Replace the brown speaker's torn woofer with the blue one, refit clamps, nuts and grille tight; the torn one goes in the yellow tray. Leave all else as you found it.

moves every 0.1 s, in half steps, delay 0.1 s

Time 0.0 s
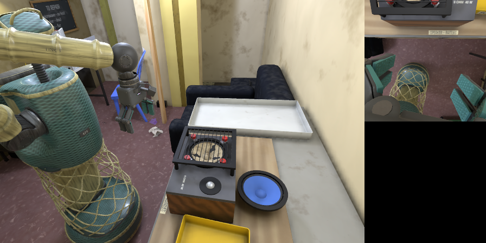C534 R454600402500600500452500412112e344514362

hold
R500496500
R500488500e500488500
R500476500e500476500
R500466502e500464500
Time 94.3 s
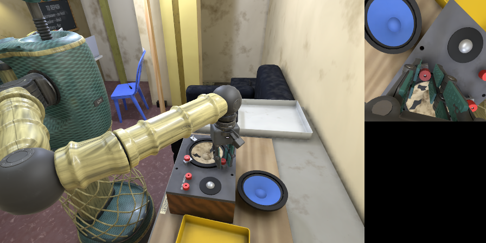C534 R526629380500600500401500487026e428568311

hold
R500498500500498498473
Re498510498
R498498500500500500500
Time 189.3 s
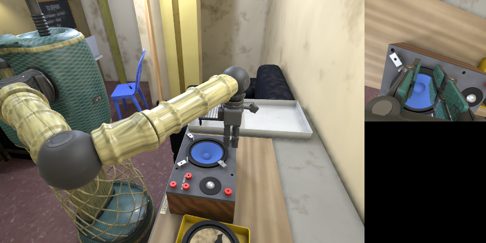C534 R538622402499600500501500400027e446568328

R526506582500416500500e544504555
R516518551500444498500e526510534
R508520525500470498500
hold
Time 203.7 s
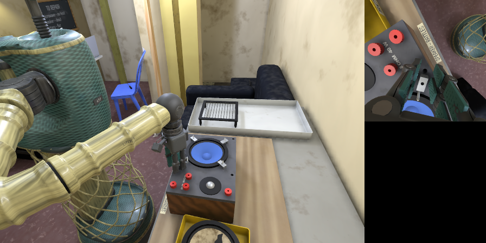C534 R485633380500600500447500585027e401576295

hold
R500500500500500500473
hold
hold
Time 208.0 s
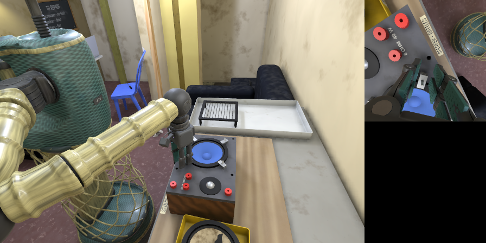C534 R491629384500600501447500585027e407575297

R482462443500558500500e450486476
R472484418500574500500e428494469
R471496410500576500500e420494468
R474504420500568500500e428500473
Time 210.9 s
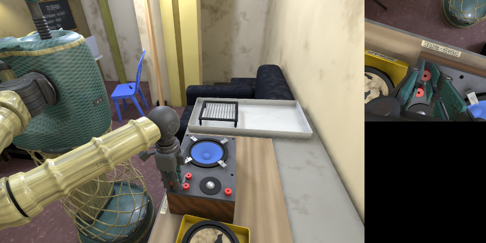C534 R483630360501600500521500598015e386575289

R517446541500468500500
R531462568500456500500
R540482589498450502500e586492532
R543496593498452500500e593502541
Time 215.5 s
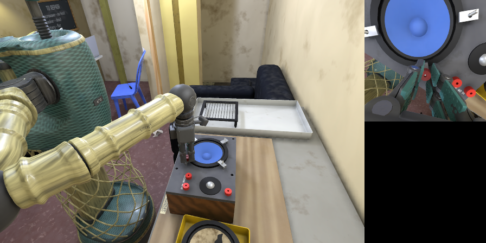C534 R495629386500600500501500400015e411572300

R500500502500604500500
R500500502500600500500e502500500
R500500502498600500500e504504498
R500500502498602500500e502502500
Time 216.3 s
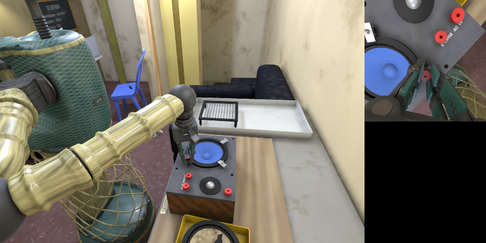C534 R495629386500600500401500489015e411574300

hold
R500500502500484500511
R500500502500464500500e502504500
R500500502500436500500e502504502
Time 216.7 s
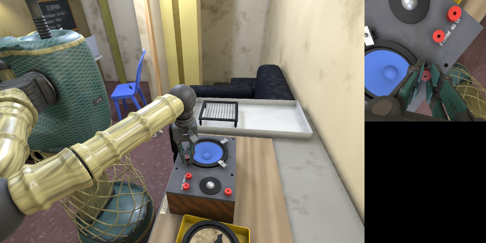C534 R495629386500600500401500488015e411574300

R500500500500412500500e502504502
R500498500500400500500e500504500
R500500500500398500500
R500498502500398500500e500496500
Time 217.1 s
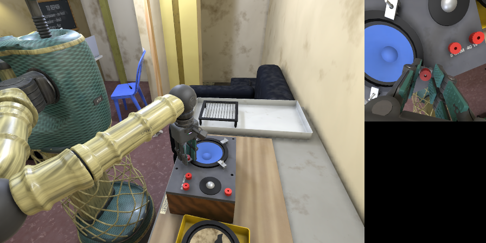C534 R495629387500600500424500435026e411575300

R500498502500400500500e500502500
R500500502500400500500e500506500
R500500500500400500500
R500500500502400500500e500498500
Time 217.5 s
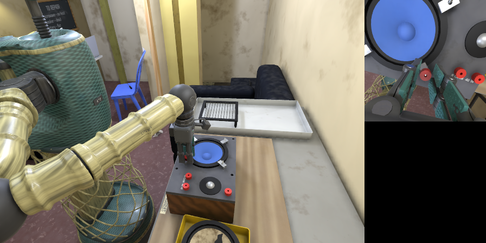C534 R495629387500600500490500400026e412575300

R500498502502400500500e500504500
R500498500500400500500e502504500
R500498500500398500500
R500500502500398500500e502500500
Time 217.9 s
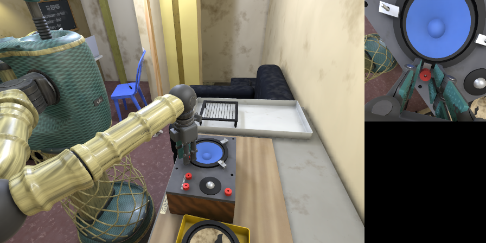C534 R495629386500600500560500420026e411575300

R500500502500400500500e502504502
R500502500500400500500e500502500
R500500500500400500500e502502502
R500500502500398500500
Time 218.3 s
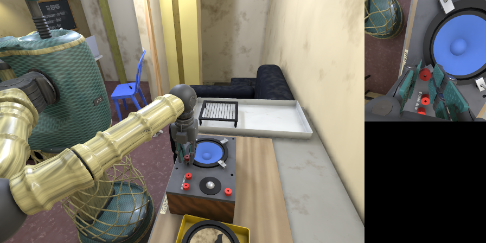C534 R495629386500600500599500484026e412575300

R500498502502398500500e502500502
R500498502502398500500
R500500500500400500500
R500498500500400500500
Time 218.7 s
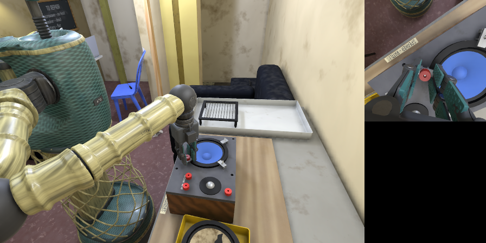C534 R495629387500600500583500556026e412575300

R500500502500400500500
R500498502502398500500
R500500500502402500500
R500500500500434500500
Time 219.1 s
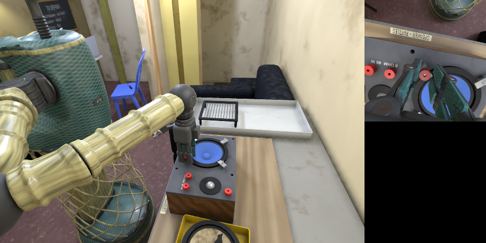C534 R495629387500600500522500598026e412571300

R500500500500472500500
hold
hold
R500498502500500500473
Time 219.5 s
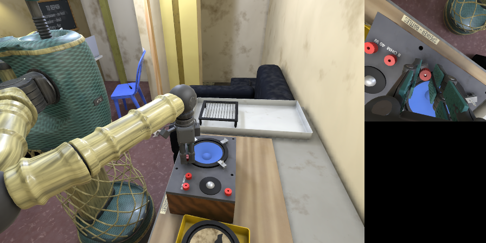C534 R495629386500600500492500600026e411570300

hold
hold
R500500502
R500500502500504500500
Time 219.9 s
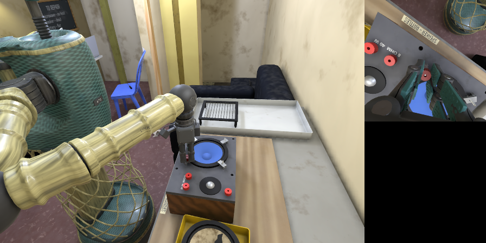C534 R495629386500600500492500600016e411570300

R500500502500534500500
R500500502498574500500
R500500502498596500500
R500500502498600500500
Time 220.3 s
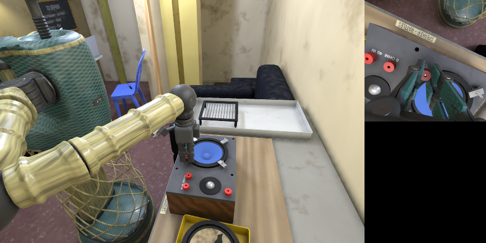C534 R495629386500600500519500598015e411568300

R500500502498600500500
R500500502498602500500
R500500502498600500500
R500500502498600500500
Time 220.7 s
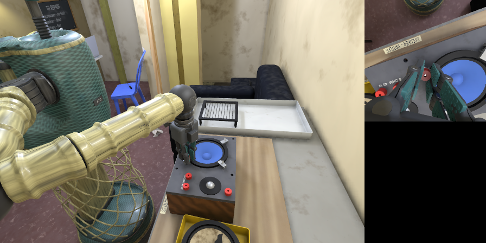C534 R495629386500600501581500559015e411564300

R500500502498600500500e504596496
R500500502498602502500e506610498
R500500502500614500500
R500500502500614500500
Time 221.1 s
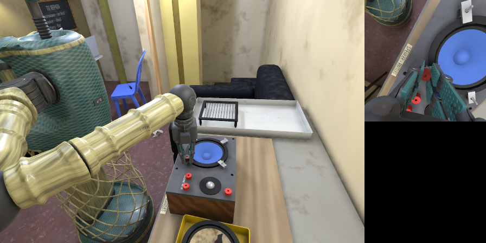C534 R495629386500600500598500482015e412574300

R500500502500604500500
R500500502500602500500
R500500502500602500500
R500500502498600500500
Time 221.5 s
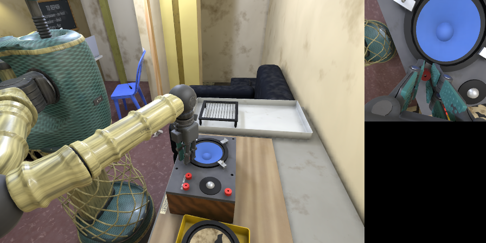C534 R495629386500600500564500423015e411571300

R500500502498600500500
R500500502498600500500
R500500502498602500500
R500500502498602500500
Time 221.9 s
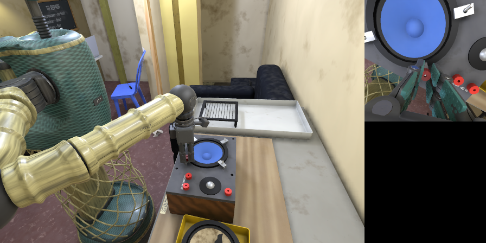C534 R495629386500600501494501400015e411567300

R500500502498602500500
R500500502498600500500
R500500502498600502500
R500500502498602502500
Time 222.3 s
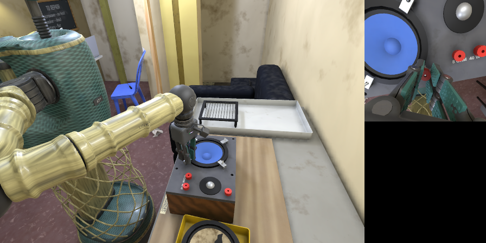C534 R495629386500600501427501431015e411563300

R500500502498602502500e504596496
R500500502498600502500e504614494
R500500500500594500500
R500500502500554500500
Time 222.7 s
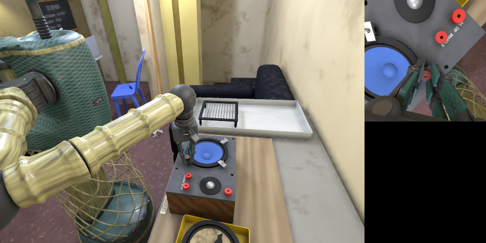C534 R495629386500600500400500495015e411572300

R500500502500516500500
hold
hold
R500500502500482500511
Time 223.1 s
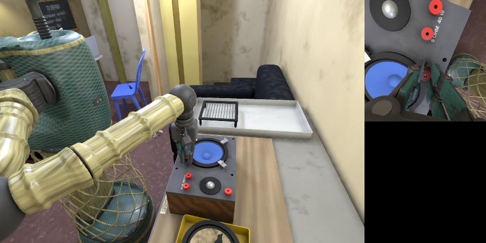C534 R495629386500600500402500519015e411574300

R500500502500462500500
R500500500500436500500
R500498500502412500500
R500498500502402500500
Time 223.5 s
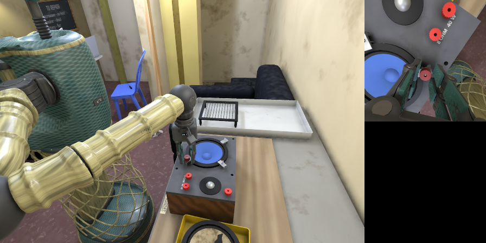C534 R495629387500600500400500492026e412573300

R500498500500400500500
R500500502500400500500
R500500502500398500500
R500498502500398500500
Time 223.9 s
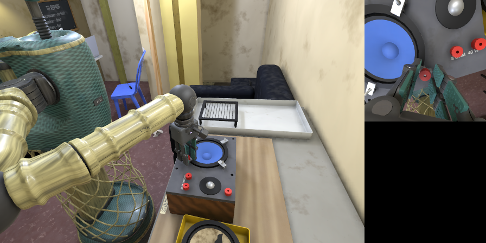C534 R495629386500600500432500427026e411569300

R500498500500398500500
R500500500500398500500
R500500500500400500500
R500500502500400500500
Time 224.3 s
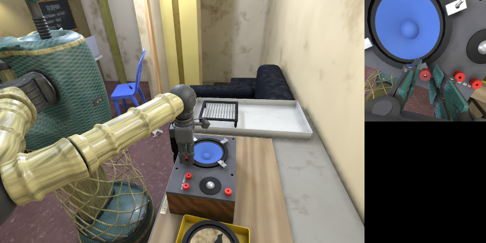C534 R495629386500600500501500400026e411566300

R500498502502398500500
R500498502500398500500
R500500500500400500500
R500500502500400502500
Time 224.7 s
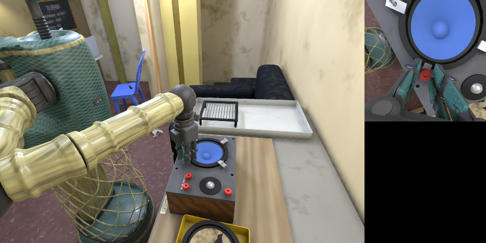C534 R495629386500600500569500428026e411563300

R500498502500398500500
R500500502500398500500e502602494
R500500500500398500500
R500504496500388502500
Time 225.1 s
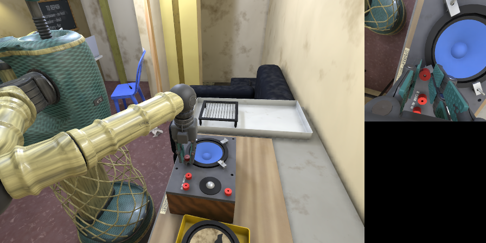C534 R495629387500600500599500490026e412566300

R500502498500388500500
R500498504500398500500
R498498504500400500500
R500500500502398500500
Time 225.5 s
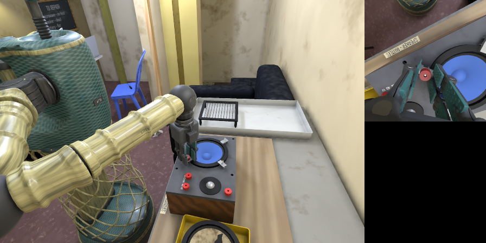C534 R495629387500600500577500564026e412571300

R500500498502400500500
R500498500500434500500
R500498502500474500500
hold
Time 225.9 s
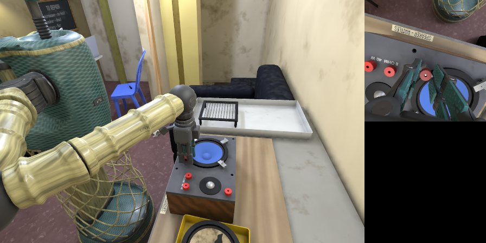C534 R495629386500600500521500598026e411568300

hold
R500500500500500500473
hold
hold
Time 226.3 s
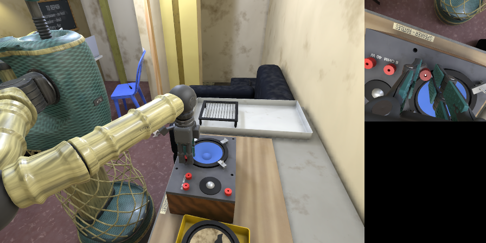C534 R495629386500600500519500598020e411568300

hold
R500500502500504500500
R500500502500534500500
R500500502498574500500
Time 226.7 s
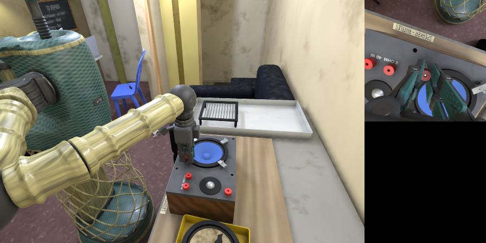C534 R495629386500600500520500598015e411568300

R500500502498598500500
R500500502498602500500
R500500502498600500500
R500500502498600500500
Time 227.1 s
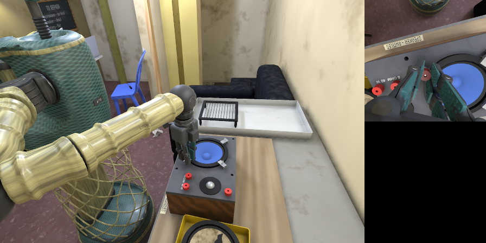C534 R495629386500600500574500567015e411564300

R500500502498602500500
R500500502498602500500e502596494
R500500502498600500500
R500500500500614500500
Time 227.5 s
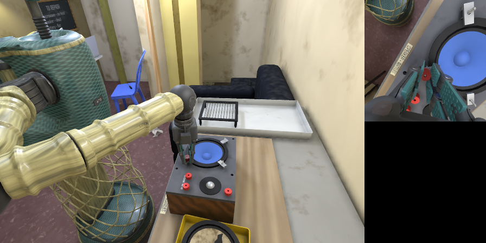C534 R495629386500600499600500495015e412571300

R500500502500614500500
R500500502500604500500
R500500502500600500500
R500500502500602500500
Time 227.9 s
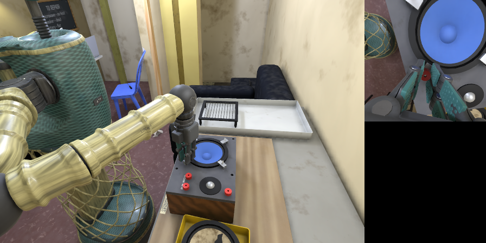C534 R495629386500600500571500430015e411570300

R500500502500602500500
R500500502498600500500
R500500502498600500500
R500500502498602500500
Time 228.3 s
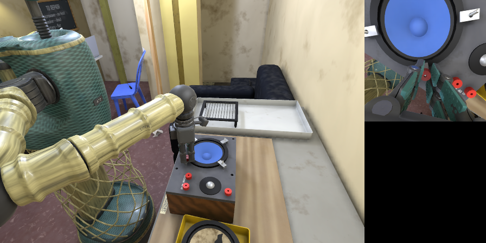C534 R495629386500600500495500400015e411565300

R500500502498602500500
R500500502498600500500
R500500502498600500500
R500500502498602500500e504598496
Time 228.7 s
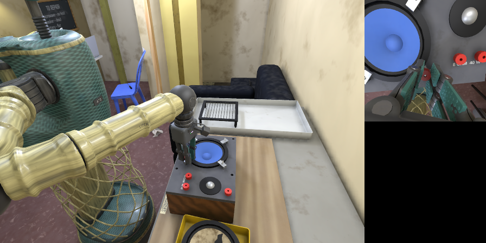C534 R495629386500600501435501424015e411562300

R500500502498602502500e504614496
R500500500500614500500e502580498
R500500500500614500500
R500500502500606500500
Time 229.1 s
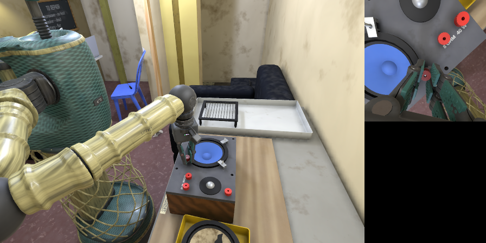C534 R495629386500600500401500488015e412574300

R500500502500578500500
R500500502500538500500
hold
R500500502500502500500
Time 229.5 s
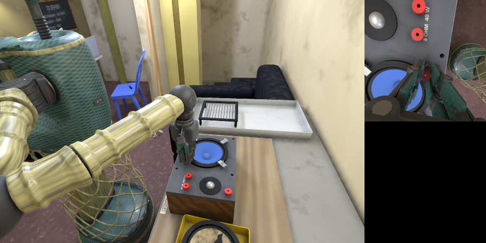C534 R495629386500600500410500543015e411572300

hold
hold
hold
hold
R500500502500484500511
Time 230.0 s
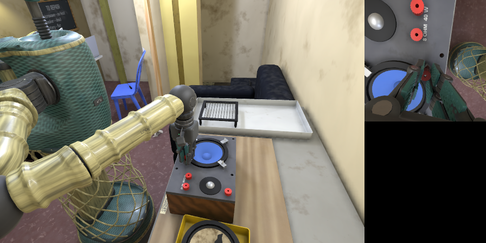C534 R495629386500600500410500544015e411572300

R500500502500464500500
R500500500500436500500
R500498500500412500500
R500498500500402500500
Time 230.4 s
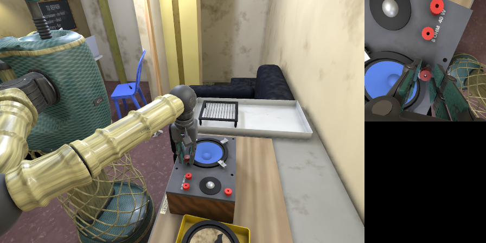C534 R495629386500600500400500510027e411571300

R500500502500400500500
R500500502500398500500
R500500500500400500500
R500498500500400500500
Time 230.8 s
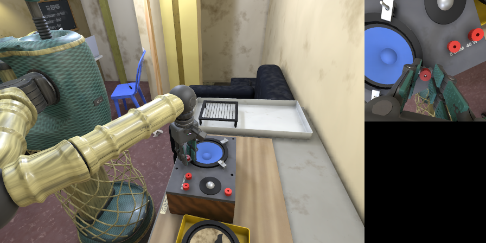C534 R495630387500600500421500439026e411568300

R500498500500398500500
R500500502500398500500
R500500502500398500500
R500498502500400500500
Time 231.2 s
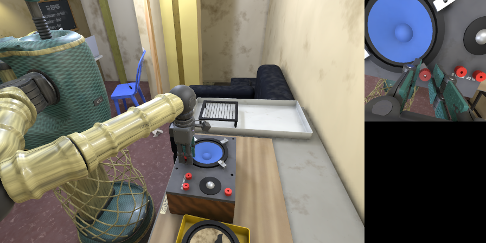C534 R495629386500600500484500401026e411565300

R500498502500400502500
R500500502500400502500
R500500500500398500500
R500500500502400500500e501602492
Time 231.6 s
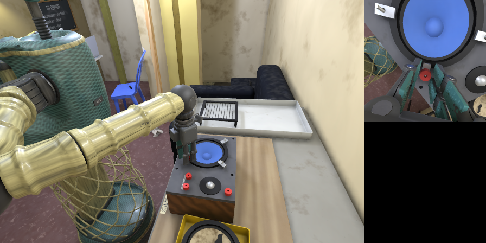C534 R495629387500600500556500417026e412562301

R500498500502400500500
R500504498500388500500
R500502498500388500500
R500498502500396500500
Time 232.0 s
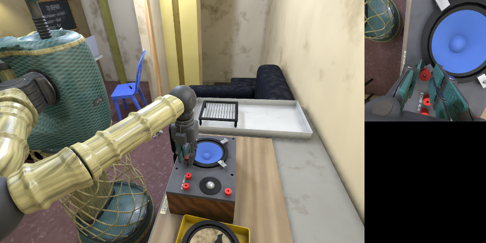C534 R495630386500600500598500478026e411573300

R500498504500398500500
R500500500500400500500
R498500498500400500500
R498498500500400500500
